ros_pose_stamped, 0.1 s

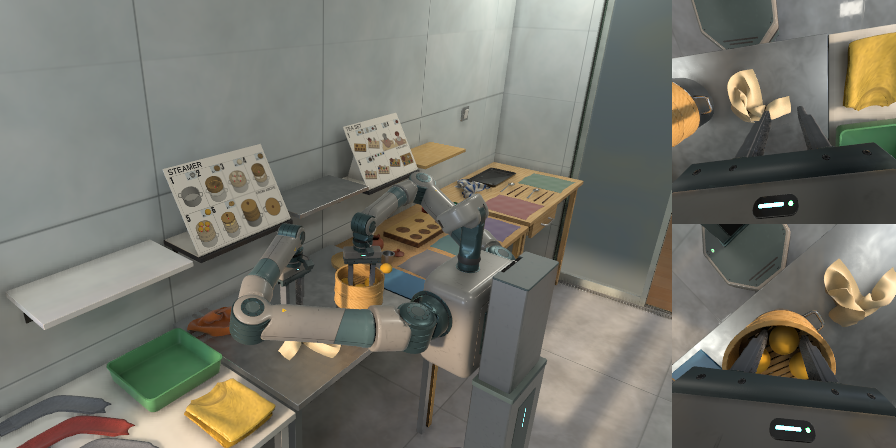R 463 -19 153, 0 0 -100, 68 73 0, 60. L 500 279 197, -1 0 -100, -4 100 0, 50. Base. Camera -549 1257 1126, 61 -68 -40, -74 -67 1
right_pose: {position: {x: 0.4626, y: -0.0194, z: 0.1531}, orientation: {x: -0.368, y: -0.930, z: -0.001, w: 0.001}}
right_gripper: {position: 0.0603}
left_pose: {position: {x: 0.5000, y: 0.2786, z: 0.1974}, orientation: {x: 0.022, y: -1.000, z: 0.000, w: 0.003}}
left_gripper: {position: 0.0498}
base: {forward: 0.0000, left: 0.0000, turn_left: 0.000}

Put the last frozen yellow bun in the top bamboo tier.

right_pose: {position: {x: 0.4623, y: -0.0202, z: 0.1593}, orientation: {x: -0.368, y: -0.930, z: -0.002, w: 0.001}}
base: {forward: 0.0000, left: -0.0001, turn_left: 0.000}
